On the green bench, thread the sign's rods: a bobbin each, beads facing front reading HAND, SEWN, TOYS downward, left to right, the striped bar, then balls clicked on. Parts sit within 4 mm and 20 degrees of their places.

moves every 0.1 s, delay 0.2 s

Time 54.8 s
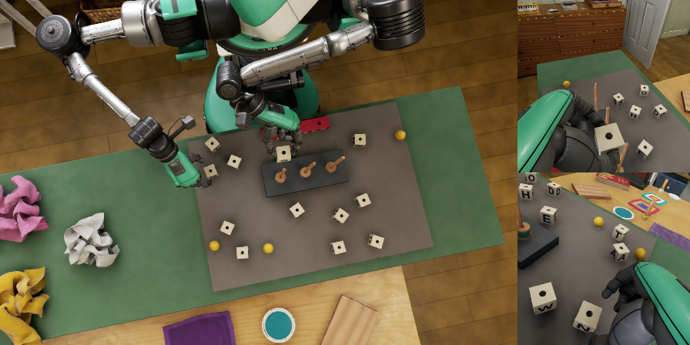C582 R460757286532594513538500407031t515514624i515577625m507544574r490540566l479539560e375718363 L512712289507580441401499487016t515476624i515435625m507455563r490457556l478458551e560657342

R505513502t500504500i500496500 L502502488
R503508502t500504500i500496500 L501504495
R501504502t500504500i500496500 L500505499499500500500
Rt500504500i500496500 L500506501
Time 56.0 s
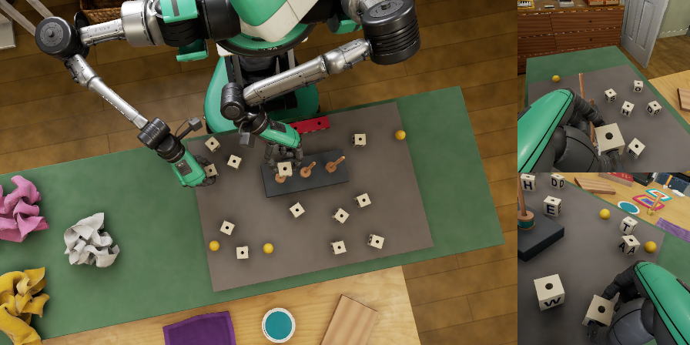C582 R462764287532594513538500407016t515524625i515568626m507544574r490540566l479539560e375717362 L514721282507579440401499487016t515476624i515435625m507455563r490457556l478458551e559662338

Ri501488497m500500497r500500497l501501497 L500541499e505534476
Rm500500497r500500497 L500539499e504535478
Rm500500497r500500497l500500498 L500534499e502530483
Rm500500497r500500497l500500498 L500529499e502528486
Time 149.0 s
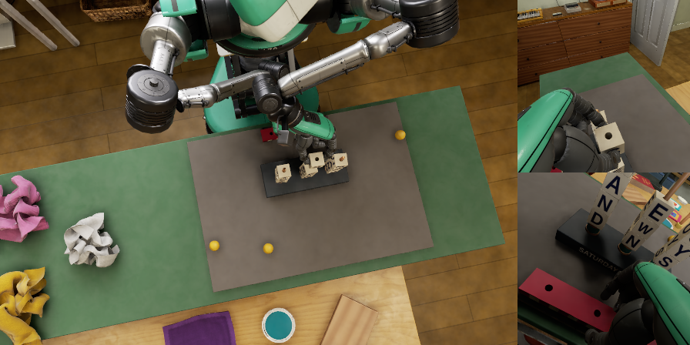C582 R524765319516599504522500402026t515517624i515574626m507543574r490540566l478539560e445674308 L531712286508586449401500485016t516475624i516434625m507455563r490457555l478458550e575658344

R500501500t500504500i500494500 L499506501
Rt500504500i500499500 L499507501
Rt500501500i500497499 L500507500
Rt500506499i501492498m500500499r500500499l501500499 L500511500
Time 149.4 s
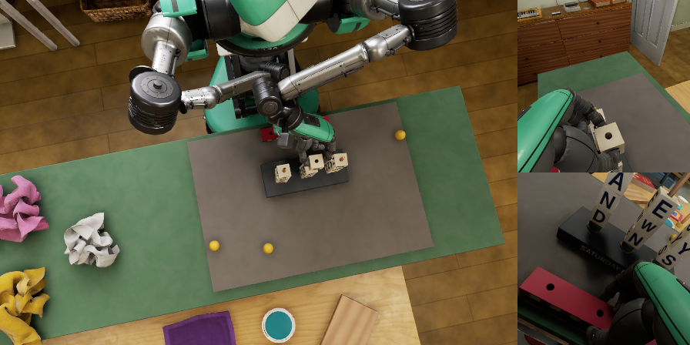C582 R524766319516599503522500402020t515521625i515569626m507543574r490540566l478539560e446675307 L531714286508586449401500486016t516475624i516433625m507455563r490457555l478458550e575659344

Rt500510498i501488497m500500497r500500497l501500497 L500515500
Rt501512497i502487497 L500520500
Rt501512497m500500497r500500497l501500497 L500522500
Rm500500497r500500497l500500498 L500521500
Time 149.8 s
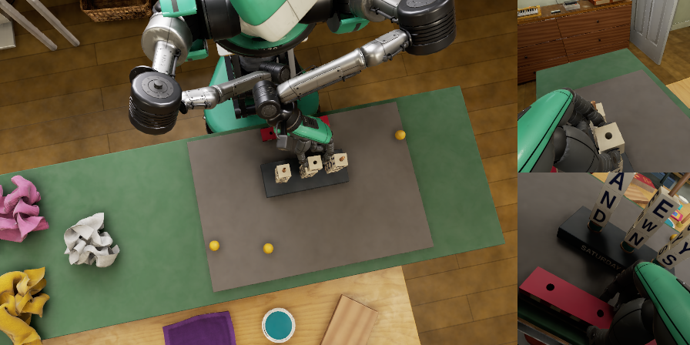C582 R524766319516599503522500402018t515522624i515567625m507543572r490540564l479540558e446675307 L531720286508586449401500486016t516475624i516434625m507455563r490457555l478458550e575660342

Rm500500497l500500498 L500517500e497503497
Rm500500497r500500497l500500498 L500512500
L500508500
Rt501512498m500500497r500501497l500501498
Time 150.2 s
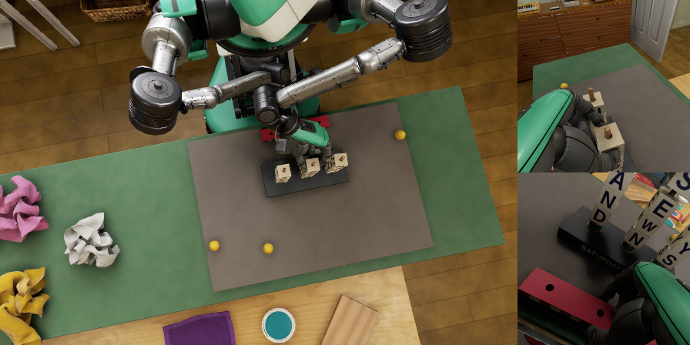C582 R524766319516599503522500402018t515522624i516567625m507543569r490540561l479540555e446675307 L531727286508586449401500486016t516475624i516434625m507455563r490457555l478458550e574663340

hold
Rm500500497r500501498l500501498 L500500500
hold
hold
Rm500501499r500501499l500501499
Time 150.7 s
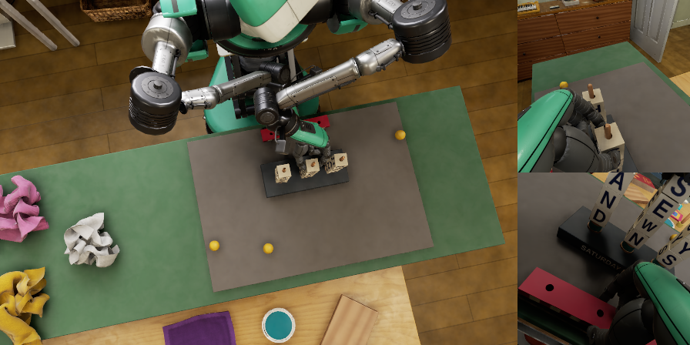C582 R524766319516599503522500402018t515522624i516567625m507543564r490541557l478541552e446675307 L531729286508586449401500486016t516475624i516434625m507455563r490457555l478458550e574663339

Lt500491498i501509498
L500501500t500497499i500503499
Rm500501499r499501499 Lt500501500i500499500
Lt500501500i500499500
Lt500502500i500498500
Lt500502500i500498500
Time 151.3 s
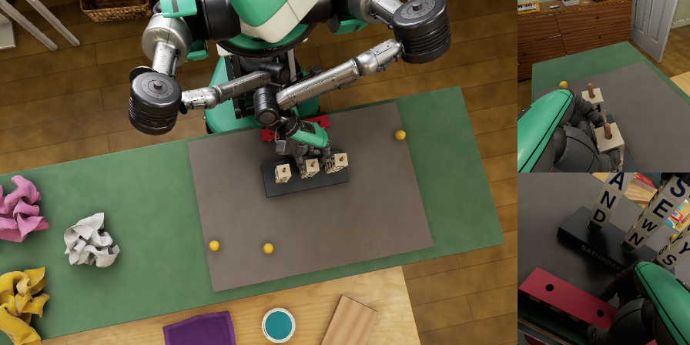C582 R524766319516599503522500402019t515522624i516567625m507545563r490542556l478542551e446675307 L531729286508585449401500486017t516476624i515433625m507455563r490457555l478458550e574663339

Lt500505500i500494500m500501502r500501502l500501501
Lt500510500i500489500m500501505l501503503
L500499501t500511500i500488500m500500506r500500505l500501504
L500497504m500500506r500501504l501502504
L500493509i500496500m500500505r500501507l501501505
